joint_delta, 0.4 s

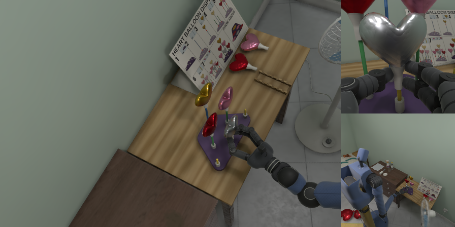R joints -10 14 -25 94 39 0 109, 733 -263 99, 98 -21 -6, -22 -97 -10, 13, tips 0 -18 176, 15 18 178, -15 17 178. Torso joints 923. Base. Camera 434 237 1526, 35 -29 -89, -83 -54 -16

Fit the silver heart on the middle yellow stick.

R503504495495505500506487t500521490i500481492m500485494 B500500500
